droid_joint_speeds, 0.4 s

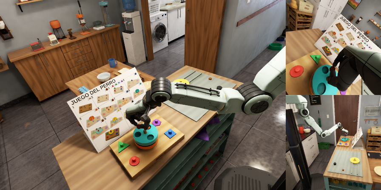R joints -27 26 85 -21 -81 35, 690 249 1036, -1 2 -100, 98 -18 -1, 6, tips 22 37 128, 24 72 131, 8 53 83, -13 49 73. Torso joints 809. Base. Camera 388 665 1590, 42 -69 -59, -89 -43 -13

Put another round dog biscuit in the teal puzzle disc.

[-0.05, 0.06, -0.27, -0.07, 0.17, 0.15, 0.97, 0.000, 0.000, 0.000, 0.000, 0.000, 0.000, 0.000, 0.000, 0.000, 0.000, 0.000, 0.000, 0.000, 0.000, 0.000, 0.000]
